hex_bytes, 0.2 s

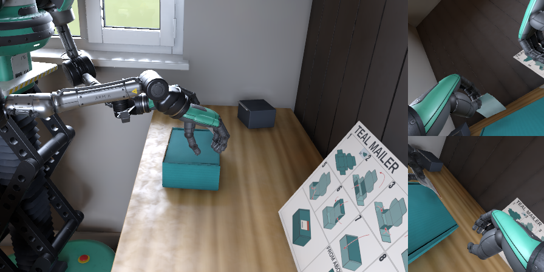R 27 419 817, 16 98 6, 91 -17 37, 30, tips 15 24 124, 21 70 125, 4 69 125, -12 69 122, -28 72 109. L -7 410 1030, 88 48 0, -48 88 -1, 0, tips 15 -41 123, 23 -52 124, 6 -53 124, -10 -43 56, -22 -42 51. Base. Camera 1419, 2 43 90, 100 -5 0

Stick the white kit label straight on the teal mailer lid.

800800800800800800B148008008008008008008008008008008008008008008009FF870770835831832FFF800800800800800800800800800800800800800800800800800800
